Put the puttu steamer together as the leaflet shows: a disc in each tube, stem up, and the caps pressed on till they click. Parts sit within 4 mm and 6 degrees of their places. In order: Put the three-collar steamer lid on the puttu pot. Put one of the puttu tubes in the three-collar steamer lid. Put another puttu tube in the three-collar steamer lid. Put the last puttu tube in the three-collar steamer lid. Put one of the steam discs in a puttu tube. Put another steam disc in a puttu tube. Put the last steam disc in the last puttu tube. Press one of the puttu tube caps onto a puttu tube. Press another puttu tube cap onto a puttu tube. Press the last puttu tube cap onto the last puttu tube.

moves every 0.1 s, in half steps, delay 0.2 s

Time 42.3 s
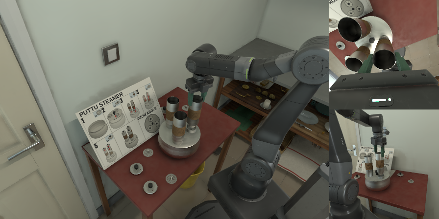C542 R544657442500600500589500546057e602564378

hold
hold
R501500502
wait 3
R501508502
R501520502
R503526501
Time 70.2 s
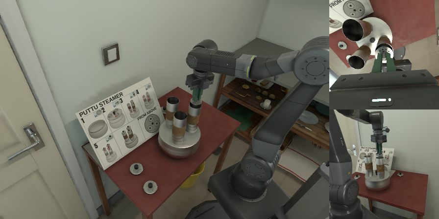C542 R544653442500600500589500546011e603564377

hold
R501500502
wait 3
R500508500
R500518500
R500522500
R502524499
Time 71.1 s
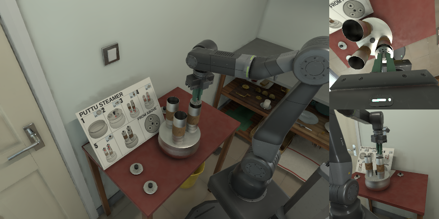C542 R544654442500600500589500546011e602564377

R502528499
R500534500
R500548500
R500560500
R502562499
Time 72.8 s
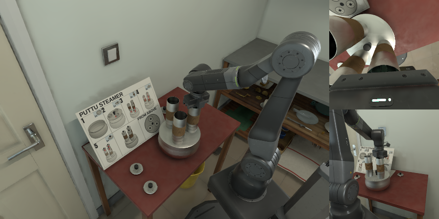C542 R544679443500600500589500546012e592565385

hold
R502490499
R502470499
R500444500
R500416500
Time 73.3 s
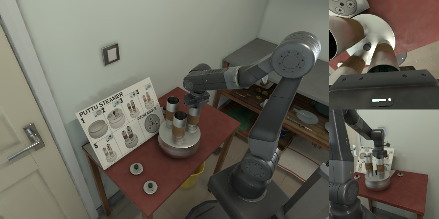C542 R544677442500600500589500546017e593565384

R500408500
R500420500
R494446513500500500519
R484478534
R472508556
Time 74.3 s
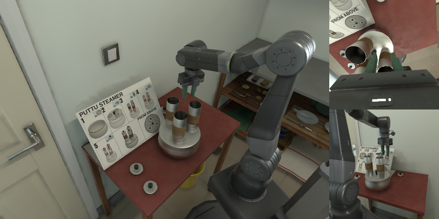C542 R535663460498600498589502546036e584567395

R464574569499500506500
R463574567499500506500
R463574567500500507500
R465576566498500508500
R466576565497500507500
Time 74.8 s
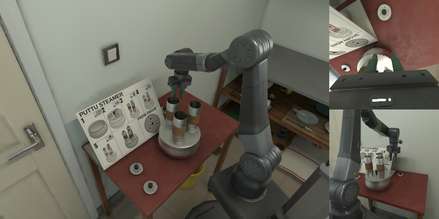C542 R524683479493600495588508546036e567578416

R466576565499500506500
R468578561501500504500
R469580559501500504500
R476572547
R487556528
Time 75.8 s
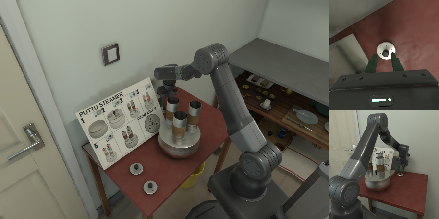C542 R512715503488599493588514546036e552600440

hold
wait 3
R503512498
R502526496
R501534497
R502530499
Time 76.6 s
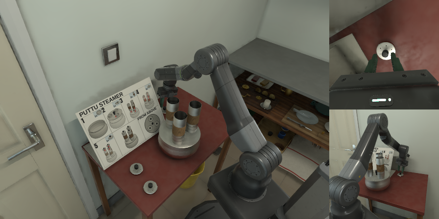C542 R512718503488599493588514546036e551602441

R502518499
hold
hold
hold
R502498499500500500464
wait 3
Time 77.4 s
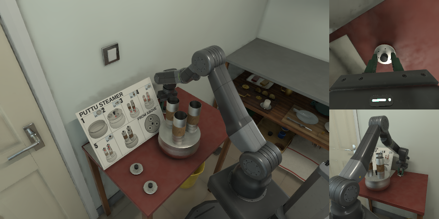C542 R512723502488599493588514546036e550604442

hold
hold
R499490496
R500472493
R503442483
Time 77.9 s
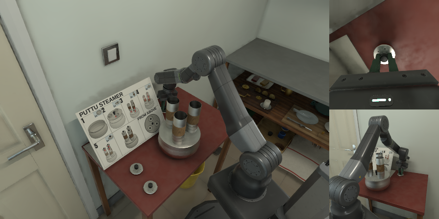C542 R512722503488599494588513546018e550603442

R507414471
R509398463501500497500
R509396458502500496500
R506398455501500494500
R508398454501500494500
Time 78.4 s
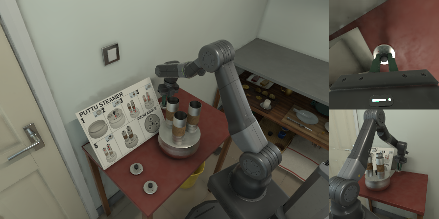C542 R513702496489599494588513546018e557590430

R510398453503500493500
R509398451503498493500
R509400448501500494500
R511402447501500494500
R514406441503500493500
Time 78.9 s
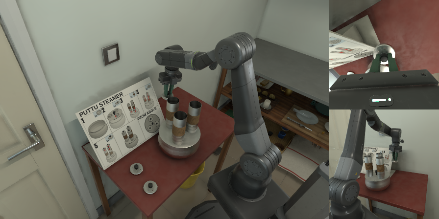C542 R515675483494600497588507546018e566577413

R513412432503500493500
R513424422504500495500
R513444415502500496500
R513470422
R510496446499500498500
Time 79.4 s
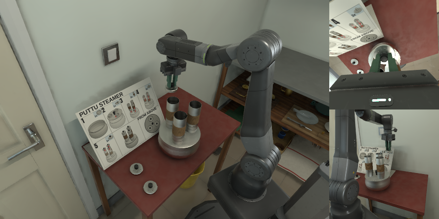C542 R518652465499600500589501546018e579569396

R506508472
R502506489
hold
hold
hold
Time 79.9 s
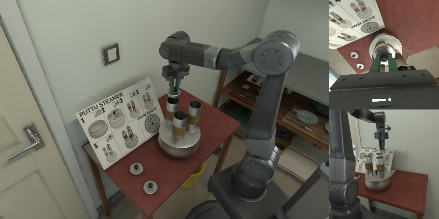C542 R520651455500600500589500546018e582567391

R500502481498500501500
R497506466497500502500
R497512466498500504500
R499520477497500502500
R502522489
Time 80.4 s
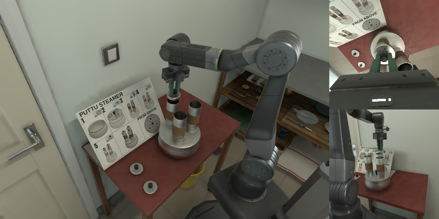C542 R519653450499600499589502546018e584567389

R501522497
R502520499
R502520499
R502520499
R502524499
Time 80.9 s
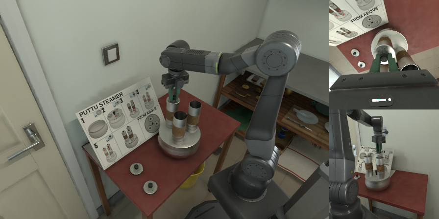C542 R519658448498600498589502546018e583567390

R502524499
hold
R502510499
R502502499
R502492499
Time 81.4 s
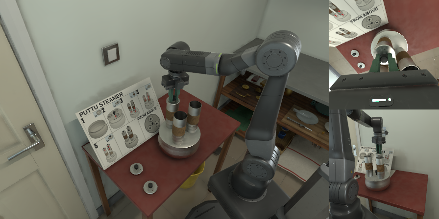C542 R519659448498600498589502546018e582567390

R502486499498500501500
R502486499
hold
hold
hold
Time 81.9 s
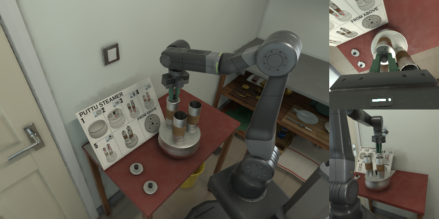C542 R519657448499600498589502546018e583567390

R502504499
R502510499500500500516
R502508499
hold
hold
R502496499
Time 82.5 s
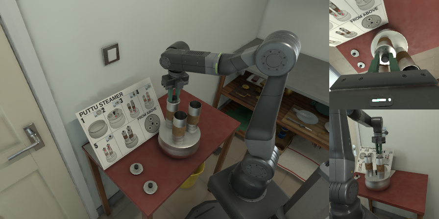C542 R519659448499600498589502546034e583567390

R500482500
R501466497
R496458491
R487462477
R472482454
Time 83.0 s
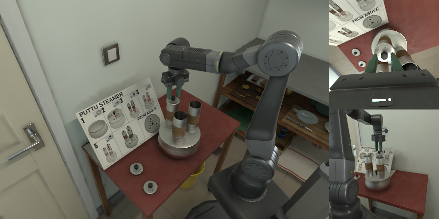C542 R519653448499600498589502546034e584566389

R457504435
R450530427
R450550430
R451564436500500500500
R454572441
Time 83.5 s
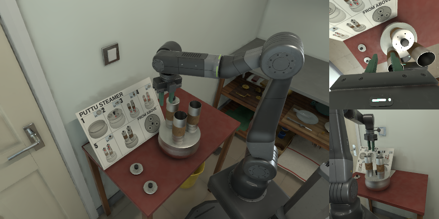C542 R507656431499600498589502546034e581567386

R456576448
R458578451500500500500
R458580451502500499500
R459582453
R460582454501500502500
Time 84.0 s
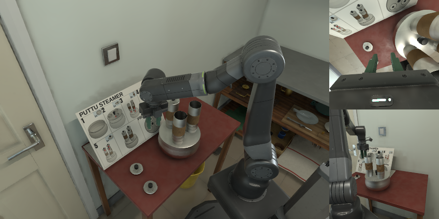C542 R495677417500600499589500546034e567571385

R462582456
R462582456
R462582456
R464584459500500500500
R468580466
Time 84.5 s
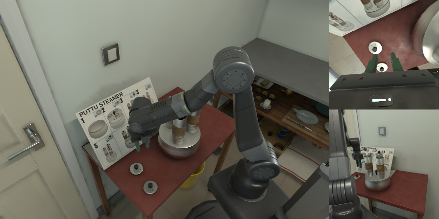C542 R483700404500600500589500546034e548579382

R479566475
R491546487
R499522496
hold
hold
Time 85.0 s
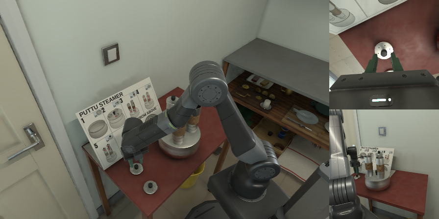C542 R478716399501600500589500546034e536587380

hold
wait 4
R501514502
R502528499
R502532499
R503528501
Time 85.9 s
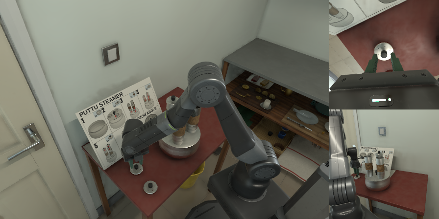C542 R478719399500600500589500546034e534589380

R503518501
hold
hold
hold
R503498501501500502466
hold
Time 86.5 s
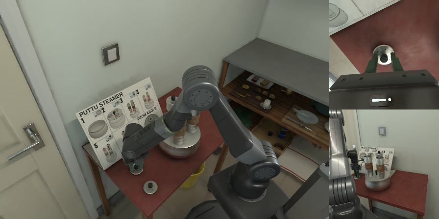C542 R478723399500600500589500546034e531591380

hold
hold
hold
hold
hold
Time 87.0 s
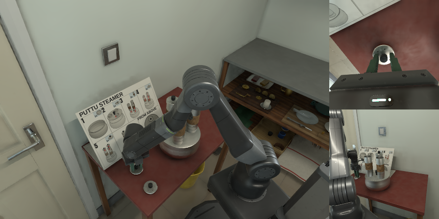C542 R478723399500600500589500546019e532590380

hold
R503490501
R504472502
R510446508
R522420515
R529406519
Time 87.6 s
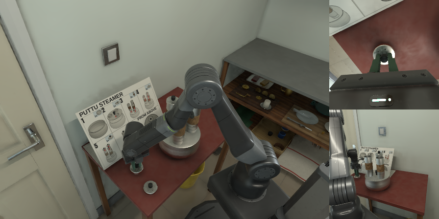C542 R479717400500600500589500546018e536587381

R531402522
R534404526
R536404526
R536404526
R537404528
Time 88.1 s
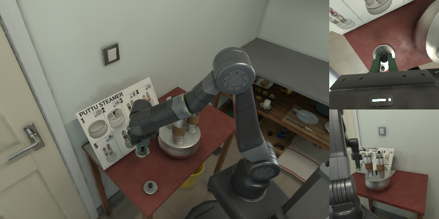C542 R487691406499600500589501546018e556575382

R539406527
R542406528
R546410530
R551414534
R558420538
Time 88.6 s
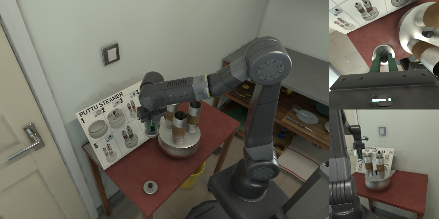C542 R498666413499600500589501546018e576568382

R568430542
R575448544
R580468546
R571490539
R550508525
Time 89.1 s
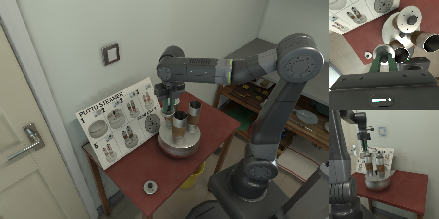C542 R516650425499600500589501546018e594565380

R526514514
hold
hold
hold
hold
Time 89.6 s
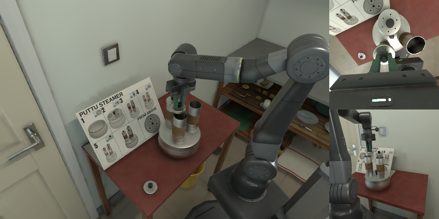C542 R523651429500600500589500546018e597565380

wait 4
R510504486
R516508473
R515514476
R512520485
R506522494
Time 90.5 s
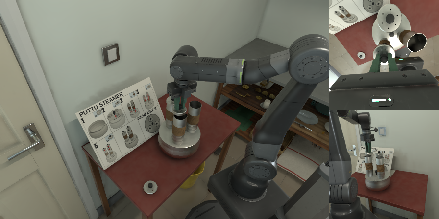C542 R525653425500600500589500546018e600564378

R502522499
R500520500
R500520500
R502520499
R502526499
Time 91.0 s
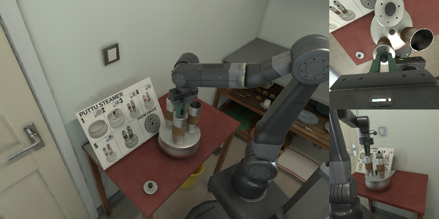C542 R526658424500600500589500546018e599564379

hold
hold
R501514502
R501504502
R500496500499500498500
R500488500
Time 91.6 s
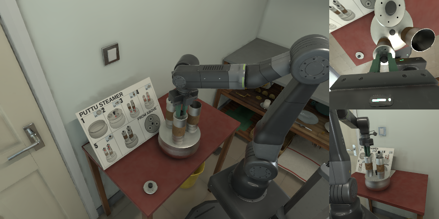C542 R526659424499600500589500546018e599565379

hold
R503492501
hold
hold
hold
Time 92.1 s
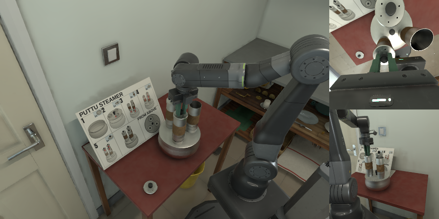C542 R526657424500600500589500546018e599564378

R500504500
R500510500500500500516
R502508499
hold
hold
R501496502
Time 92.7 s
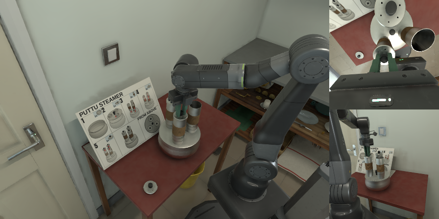C542 R526659424500600500589500546034e599564379

R501480502
R501464497
R498460487
R493470471
R484494446
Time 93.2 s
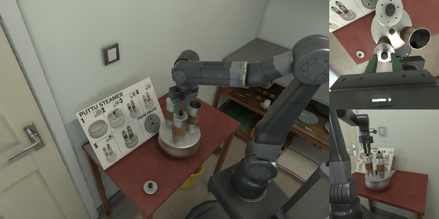C542 R526653423500600500589500546034e601564378

R474520424
R465546418
R461564423
R461578433
R461584440
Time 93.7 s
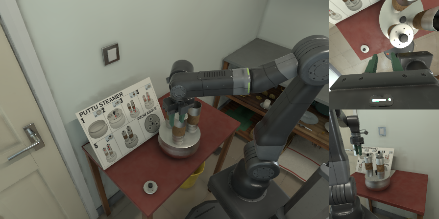C542 R518660404500600501589499546034e599564378

R459588445
R462590449
R461592451
R460592454
R462592456
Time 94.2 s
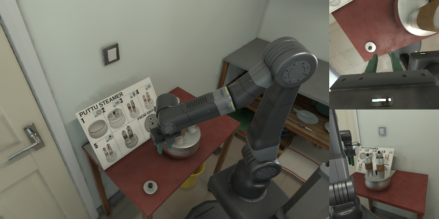C542 R507684389501600501589499546034e578567376

R463592458
R464594459
R467592464
R479574475
R490552488
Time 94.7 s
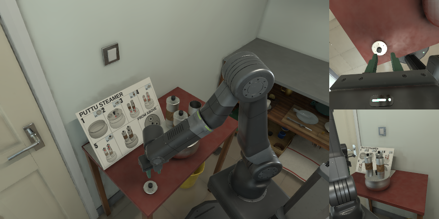C542 R497709377501600500589499546034e553577370

R498528497
hold
hold
hold
R500514500
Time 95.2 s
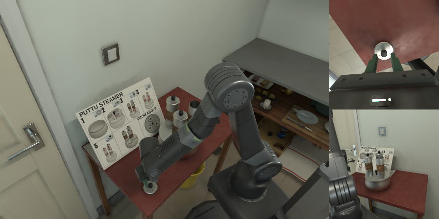C542 R496716376500600500589500546034e546580368

R500528500
R501532502
R501528502
R503518501
hold
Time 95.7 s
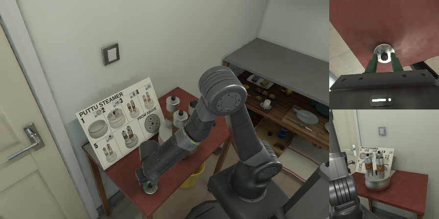C542 R495722376500600500589500546034e541584367

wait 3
R501500502500500500466
hold
hold
R502498499
hold
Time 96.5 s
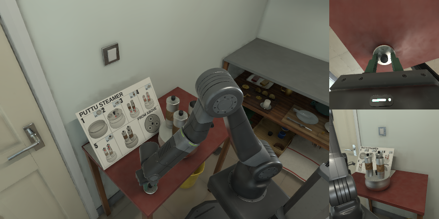C542 R495723376500600500589500546019e541584367

hold
R502496503
R503478508
R502456513
R503432529
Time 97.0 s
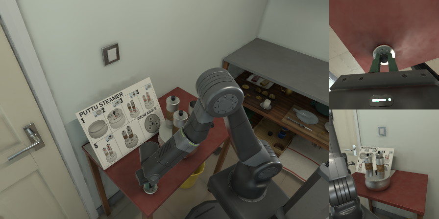C542 R496721376500600500589500546018e542583367

R502414547
R502404558
R503404560
R504406562
R507406562
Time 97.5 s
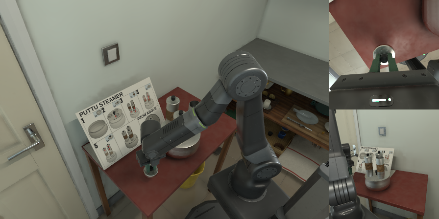C542 R496699388500600500589500546018e559573375

R508408564
R511408564
R514410565
R518410567
R523414568
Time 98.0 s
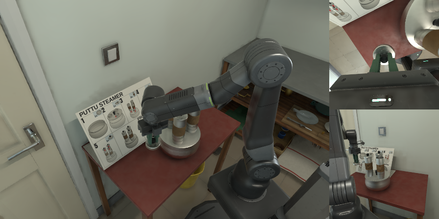C542 R498674405500600500589500546018e574568381

R532418570
R542424571
R553432570
R567444569
R577458569
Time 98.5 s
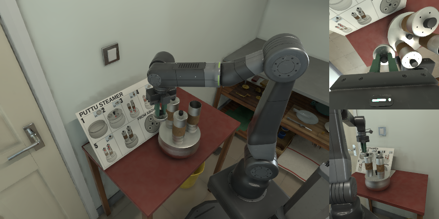C542 R507652424500600500589500546018e585566383

R588476564
R594490560
R596504555
R592516550
R571524535
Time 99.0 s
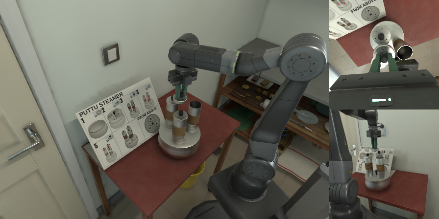C542 R531647442499600500589501546018e596565381

R546526520
R521518510
hold
hold
hold
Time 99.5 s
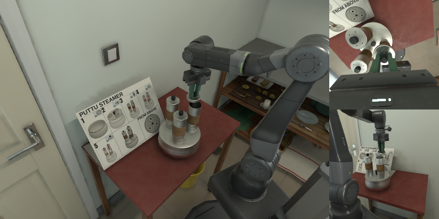C542 R542651447500600500589500546018e599564380

R509504485
R516510473
R515516476
R509520485
R503522493
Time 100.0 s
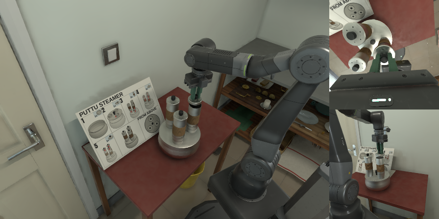C542 R544653443500600500589500546018e602564378

R502522499
R502522499
R500520500
R500518500
R500524500
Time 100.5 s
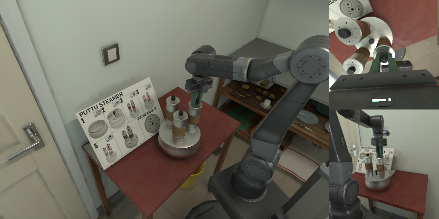C542 R544658442500600500589500546018e601564378

R500526500
R500522500
R500514500
R500506500
R500498500
R500490500
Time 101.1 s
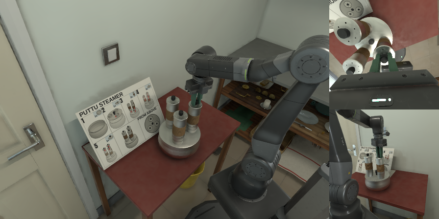C542 R544659442500600501589500546018e601564378

R502488499
R502492499
hold
hold
R500504500
